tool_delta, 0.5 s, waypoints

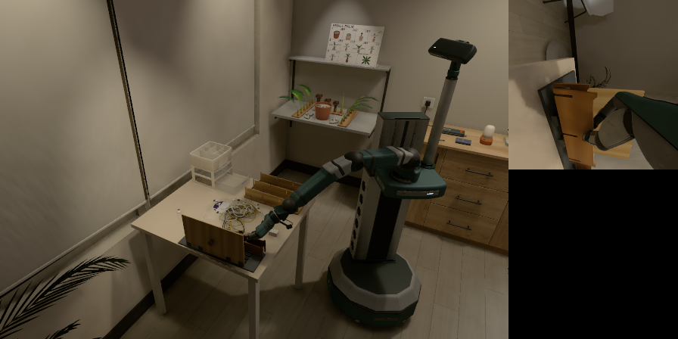R -24 1071 1210, -69 67 26, -44 -11 -89, 0, tips 16 39 124, 17 53 126, 6 44 69. Base. Camera 1151, 0 51 86, 100 0 0

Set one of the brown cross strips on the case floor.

R453490456501500501500t501511496i502488495m500500495 B500500500
